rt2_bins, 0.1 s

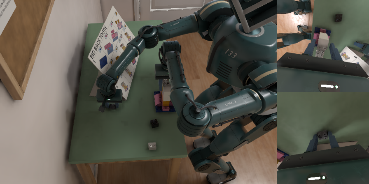R 575 -82 736, -6 -20 -98, 97 -26 0, 36. L 331 -7 879, 1 0 -100, 98 -19 1, 47. Base. Camera 590 683 1694, -12 -64 -76, -97 22 -3

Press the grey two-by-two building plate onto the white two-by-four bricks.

0 128 128 128 128 128 128 210 128 128 128 128 128 128 136 128 128 128
